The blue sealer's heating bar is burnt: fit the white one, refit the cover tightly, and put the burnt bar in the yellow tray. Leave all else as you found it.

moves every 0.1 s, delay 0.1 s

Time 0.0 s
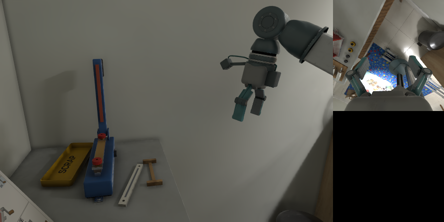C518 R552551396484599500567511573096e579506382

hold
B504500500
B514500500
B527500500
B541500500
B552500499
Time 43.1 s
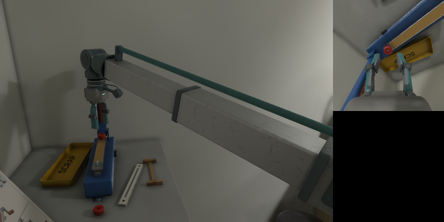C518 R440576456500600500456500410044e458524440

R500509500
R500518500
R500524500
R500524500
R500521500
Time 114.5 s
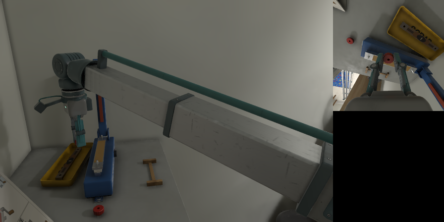C518 R433576424500600499441500580026e453525410

R513507566501477500500
R513509562500479500500
R511510554500482500500
R508512537500487500500
R504514520
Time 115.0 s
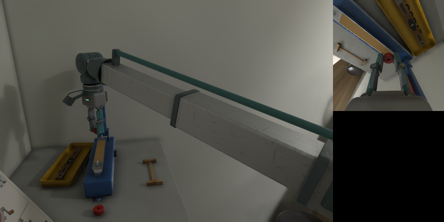C518 R439579451500600500418500557026e458527435

R502511507
R500506502501499500500
hold
hold
hold
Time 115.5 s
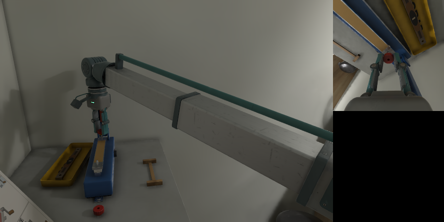C518 R440582456500600500414500552026e458530439

hold
R500501499
R500503499
R500505500
R500507500
R500507500
R500507500
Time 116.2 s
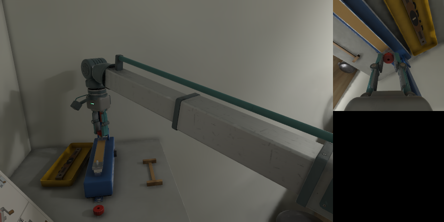C518 R440584456500600500414500552026e458531439

R500506500
R500505500
hold
hold
R500502500499512500500
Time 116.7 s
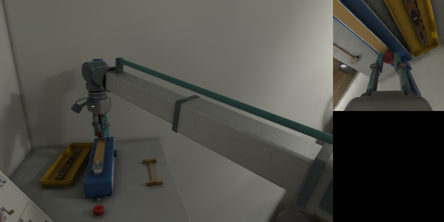C518 R440586456500600500414500552026e458533439

R500502500499525500500
R500502500500542500500
R500502500500554500500
R500502500500561500500
R500502500500564500500
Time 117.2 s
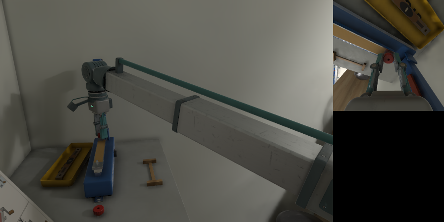C518 R440586456500600500441500581026e458533439

R500502500500565500500
R500502500500566500500
R500502500500566500500
R500502500500566500500
R500502500500566500500
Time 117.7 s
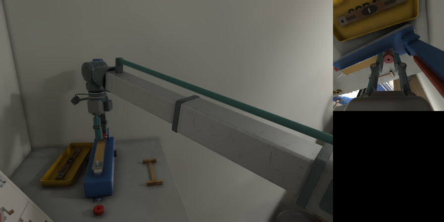C518 R440586456500600500531500595026e458533439

R500502500500566500500
R500501500500565500500
R500501500500565500500
R500501500500565500500
R500501500500565500500
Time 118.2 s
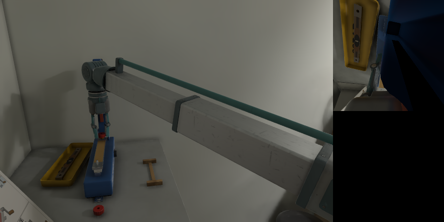C518 R440586456500600500596500530026e458533440

R500501500500565500500
R500501500500565500500
R500501500500565500500
R500501499500563500500
R500501499500551500500
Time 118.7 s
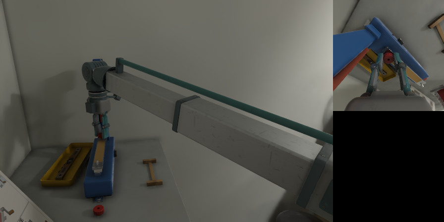C518 R440586456500600500579500439026e458533440

R500501500500538500500
R500501500500527500500
R500501500500523500500
R500501500500521500500
R500501500500524500500
